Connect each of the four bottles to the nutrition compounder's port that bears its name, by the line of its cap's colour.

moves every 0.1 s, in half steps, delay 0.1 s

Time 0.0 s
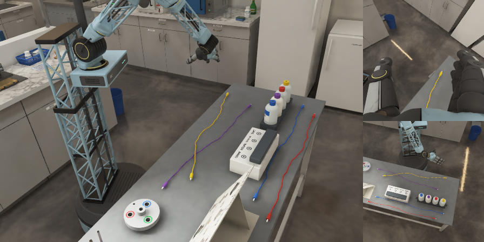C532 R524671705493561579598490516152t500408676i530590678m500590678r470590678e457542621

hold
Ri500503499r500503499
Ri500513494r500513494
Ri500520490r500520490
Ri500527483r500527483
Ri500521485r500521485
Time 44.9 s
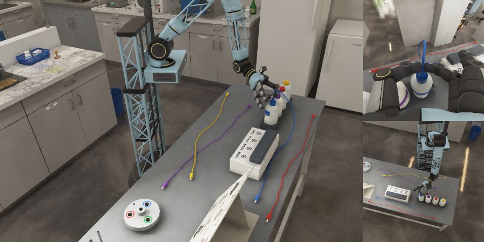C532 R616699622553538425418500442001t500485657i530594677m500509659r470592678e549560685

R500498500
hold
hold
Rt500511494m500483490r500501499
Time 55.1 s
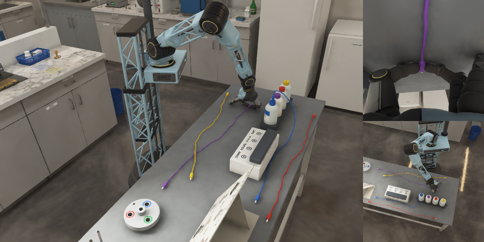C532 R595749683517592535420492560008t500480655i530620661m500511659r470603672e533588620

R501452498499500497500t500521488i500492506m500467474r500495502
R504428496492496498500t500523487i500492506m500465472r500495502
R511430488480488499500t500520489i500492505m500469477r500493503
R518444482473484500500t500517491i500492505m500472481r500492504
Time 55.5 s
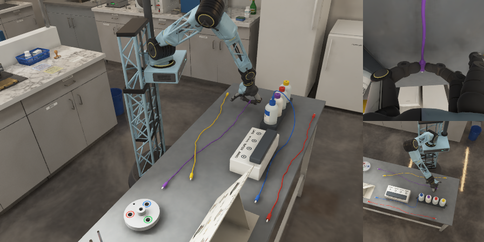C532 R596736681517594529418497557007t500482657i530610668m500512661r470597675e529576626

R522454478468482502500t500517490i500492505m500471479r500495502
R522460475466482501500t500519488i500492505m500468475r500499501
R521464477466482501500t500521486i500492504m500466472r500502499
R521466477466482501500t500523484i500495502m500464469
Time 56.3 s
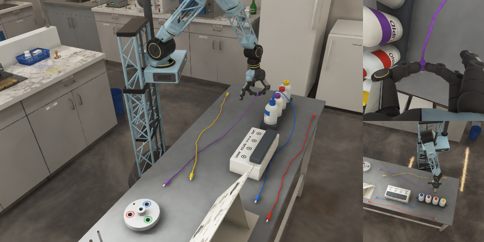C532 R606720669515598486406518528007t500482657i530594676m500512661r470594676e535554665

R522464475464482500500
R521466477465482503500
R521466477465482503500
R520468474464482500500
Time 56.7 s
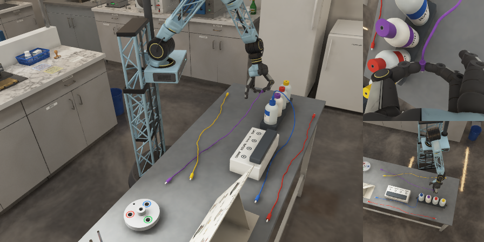C532 R610712664517592464403522509007t500482657i530594676m500512661r470594676e536551679

R519466476464482500500
R519466476464482500500
R520468474464482500500
R520468474465482498500
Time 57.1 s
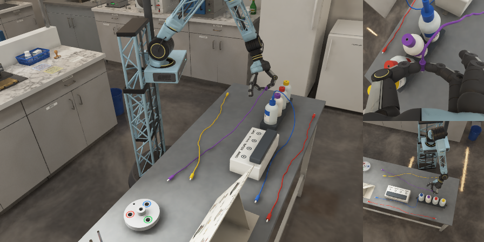C532 R615705658524580445403522490007t500482657i530594676m500512661r470594676e538550688

R518468473465482498500
R518468473464482500500
R520470474464482500500
R520470474464482500500
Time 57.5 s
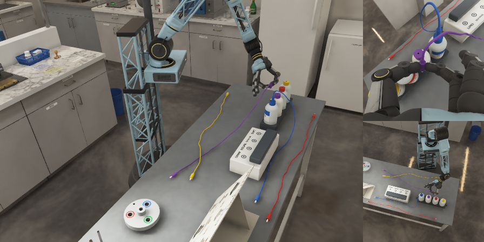C532 R619697652533564431406517471007t500482657i530594676m500512661r470594676e540551694

R518468473467482499500
R517468475467482499500
R516470472464482500500
R517476475467482499500
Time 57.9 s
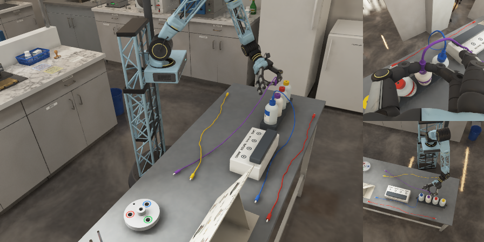C532 R623690646543546423411508455007t500482657i530594676m500512661r470594676e543553698

R516494477471486499500
R512516481478488500500t500524484m500463469
R506532492
R501532498496498498500t500522486i500499501m500464472r500499500
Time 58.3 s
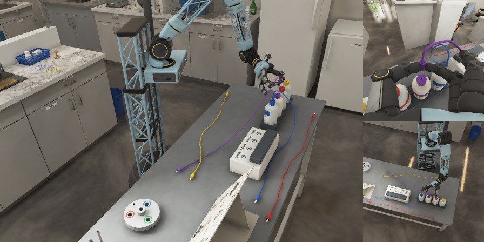C532 R626692642550534421416500446006t500482658i530594676m500512661r470594676e550560699

R498518499t500519488i500495502m500468476r500495502
R499506497t500517491i500493503m500472481r500492503
Rt500514492m500477485r500494502
Rt500513493i500500501m500479486r500500501
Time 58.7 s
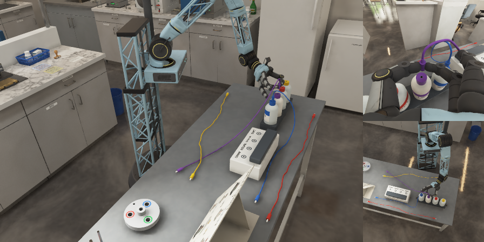C532 R626694642551533420416500446006t500482658i530588679m500512662r470587679e552562699

Ri500503499m500478486r500504499
Ri500504498r500505498
hold
R499500502i500503499r500503499
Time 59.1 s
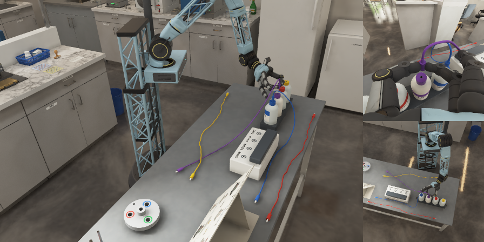C532 R626694642551533420416500446006t500482658i530591677m500512662r470592677e552562699

hold
hold
hold
R501506503
R500512504
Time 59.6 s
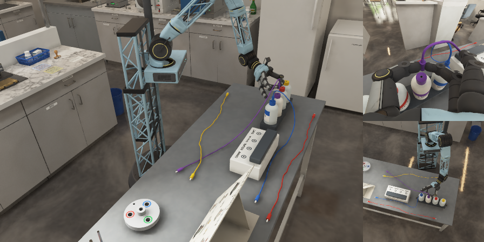C532 R626694642551533420416500446006t500482658i530594677m500512662r470594677e552562700

R499516506503500499500
R497516505
R498514504
R501514503
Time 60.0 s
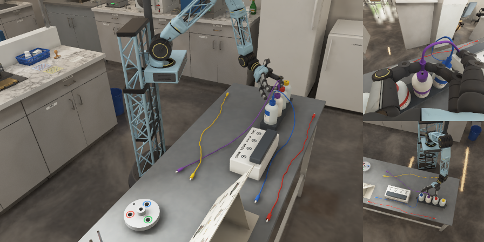C532 R626698643551534421416502446006t500482658i530594677m500512662r470594677e554564700

R500512500
R498512499
R500512500
R500512500
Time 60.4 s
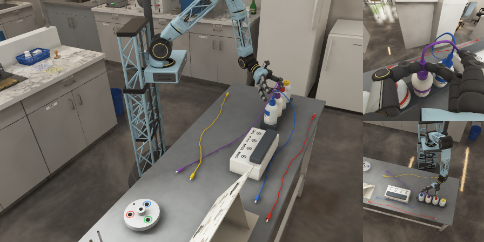C532 R626700643551534421416501446006t500482658i530594677m500512662r470594677e556566700

Rt500514492i500501499m500477485r500501499e504504493
Rt500516490m500473481
Rt500518489m500470478
Rt500521487m500467475
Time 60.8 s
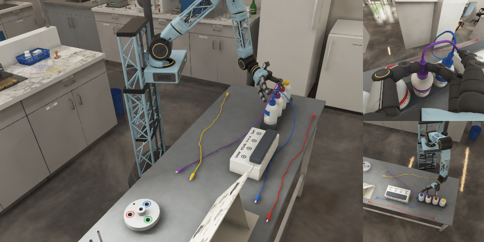C532 R626701643551534421416501446006t500482658i530594676m500512662r470594676e557567699

Rt500523485m500464471
Rt500525483m500461467
R499502502504500502500
R500504500
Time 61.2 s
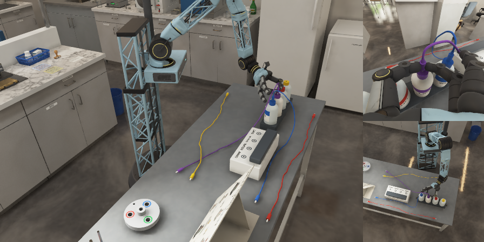C532 R626701643551534421416501446006t500483658i530595676m500512662r470595676e556566699

R500508500504500502500
R499512502
R499512502
R499514502
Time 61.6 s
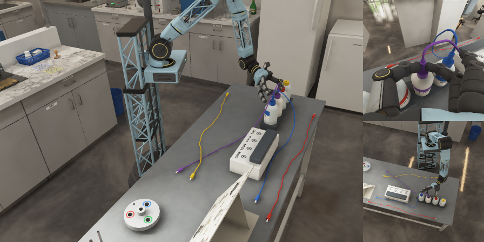C532 R626702643550536421415502447006t500483658i530595676m500512662r470595676e557567698

R497518501
R497520501
hold
hold
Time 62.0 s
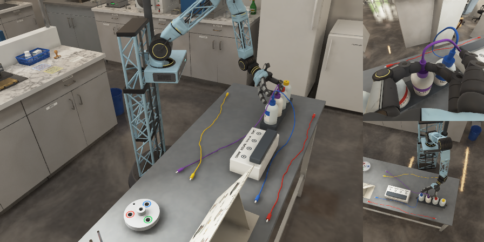C532 R626703643551536421415502447006t500483658i530595676m500512662r470595676e557568698

hold
R497508501
R497502501
R500498500
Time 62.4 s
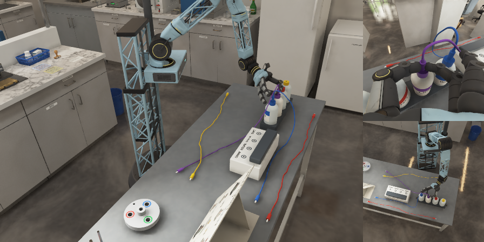C532 R626703643550536422416502446006t500483658i530595676m500512662r470595676e557567698

R500496500
Rt500523484i500499501m500463469r500499501
Rt500520486i500498501m500466474r500497501
Rt500521485m500465472r500498501
Rt500523483i500499500m500462468
Rt500519487i500501500m500468476r500501500
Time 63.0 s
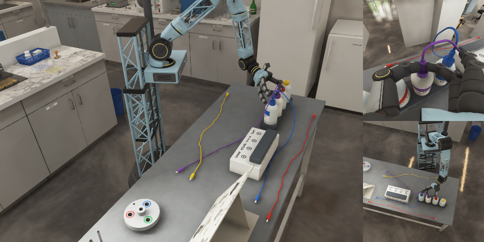C532 R626703643550536422416502446006t500483659i530594677m500512662r470594677e557567698

R499498502t500507496i500501500m500488493
R499500502t500499500m500499500r500499500
Rm500501500r500499500
Rt500499500
R500502500t500499500m500501500
Rt500497500m500503500
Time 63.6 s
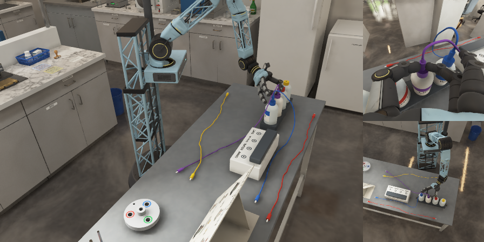C532 R626703643550536422416502446010t500481659i530594677m500514663r470593677e557567699

R499502497t500493499i500510495m500508498r500511495
Rt500490500i500517491m500511498r500520489
Rt500494499i500523486m500507498r500521488
R501500503t500499499m500502499r500518488
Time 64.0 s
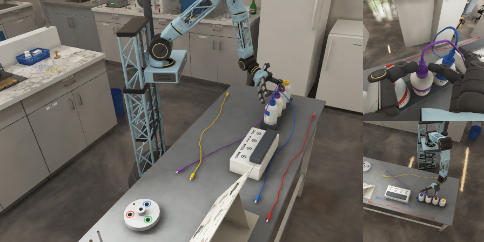C532 R626704643550536422416502447027t500473658i530610668m500523661r470610668e557567698

R499498506t500501500i500513490r500512491
R490496515t500499500i500508493m500502500r500509493
R478494529
R467490553t500499500
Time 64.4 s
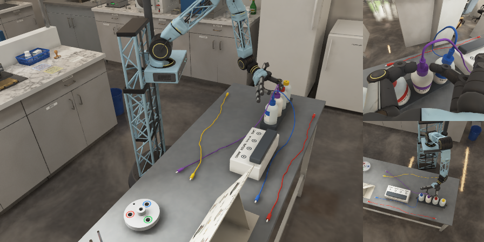C532 R624703646550536422416502446028t500473658i530623658m500525660r470624658e556566700

R458488570i500502499e486482533
R447486583503502499500e480478535
R445482582505506498500e472472537
R456470565516512499500e453454519
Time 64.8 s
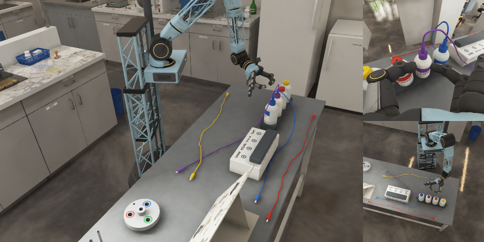C532 R613699663550537422415504448030t500472658i530625657m500525660r470624657e551561708

R473460545527518500500r500500499
R491454518532520498500
R508458502533522497500r500502498
R526466493535522497500
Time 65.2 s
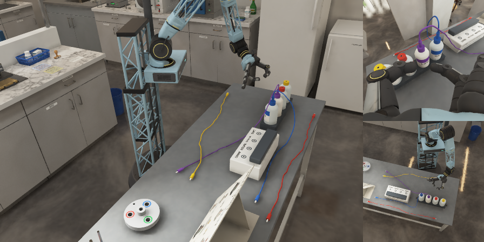C532 R610691669540553425409515462030t500472658i530625657m500525660r470621661e538548705

R540474487534520499500
R553480480534520499500
R563486478533520497500
R572490473533520497500
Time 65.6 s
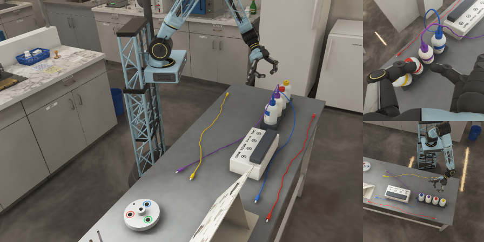C532 R620687665529570435404524482030t500472658i530625657m500525660r470623658e533545697

R577492472533520497500
R581494469533518497500
R582498467533518497500e525530428
R583498468533520497500
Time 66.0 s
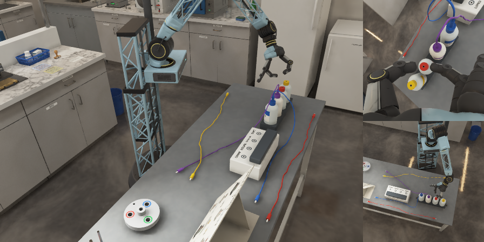C532 R638686660522584450404527504030t500472658i530625657m500525660r470623658e537550685

R582500465533520497500
R582500467533518497500
R581498469534518495500
R582500467534520495500
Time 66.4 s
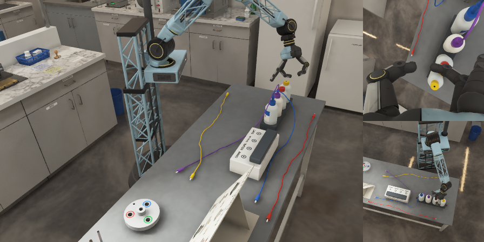C532 R656686653517594470407526526030t500472658i530625657m500525660r470623658e545561669

R581502469533520497500
R578506470533520497500
R575512471534520495500
R567524473532520494500
